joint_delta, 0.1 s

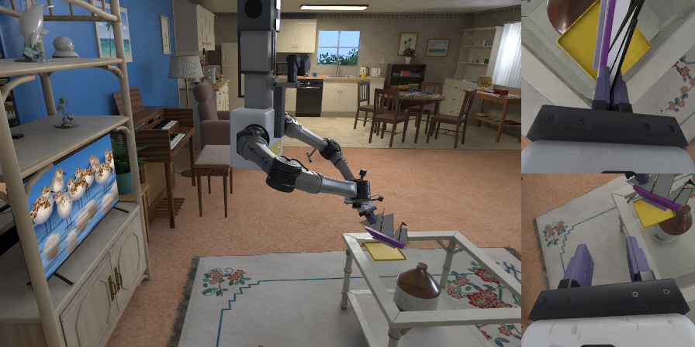R joints 90 55 -108 99 -34 52 -85, 499 -194 937, -13 81 -58, 99 16 0, 47. L joints 55 38 -94 81 -147 27 45, 591 185 664, 56 -32 -77, -49 -87 0, 3. Torso joints 451. Base. Camera 558 -1575 1539, -31 89 -35, 94 33 1

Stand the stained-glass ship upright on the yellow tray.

R500500500500500500500500 L480485509466487481498498 B500500500
